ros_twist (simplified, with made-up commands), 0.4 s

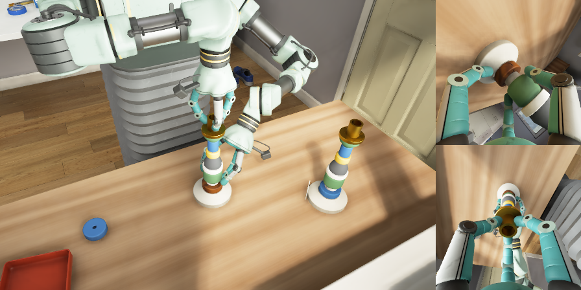R 472 3 264, 1 0 -100, -96 26 -1, 24, tips 0 -20 146, 17 10 145, -17 9 145. L 465 23 60, 27 -69 -67, 93 1 36, 64, tips 0 40 147, 33 -19 146, -35 -20 147. Camera 991 -264 724, -65 35 -68, 46 89 2

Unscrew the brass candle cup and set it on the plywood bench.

right_twist: {linear: {x: 0.000, y: 0.000, z: -0.002}, angular: {x: 0.00, y: 0.00, z: 0.10}}
right_gripper: {position: 0.009}
right_thumb: {thumb_x: 0.000, thumb_y: 0.000, thumb_z: 0.000}
right_index: {index_x: 0.000, index_y: 0.000, index_z: 0.000}
right_middle: {middle_x: 0.000, middle_y: 0.000, middle_z: 0.000}
left_twist: {linear: {x: 0.000, y: 0.000, z: 0.000}, angular: {x: 0.00, y: 0.00, z: 0.00}}
left_gripper: {position: 0.080}
left_thumb: {thumb_x: 0.000, thumb_y: 0.000, thumb_z: 0.000}
left_index: {index_x: 0.003, index_y: -0.002, index_z: -0.002}
left_middle: {middle_x: 0.000, middle_y: 0.000, middle_z: 0.000}
